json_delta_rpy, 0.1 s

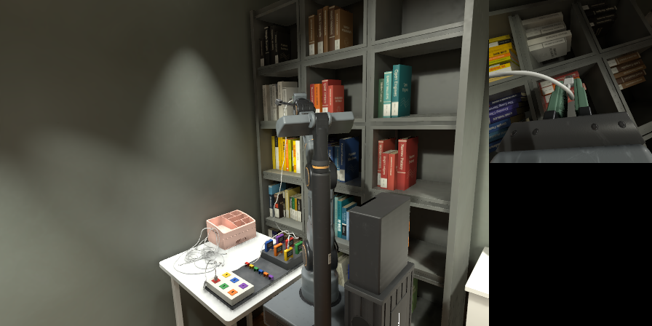R 355 -274 802, 70 -66 28, -20 19 96, 15. Base. Camera -495 832 762, 74 -65 -18, -67 -74 -6

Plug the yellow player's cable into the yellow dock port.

{"arm": {"grip": 0.06}}
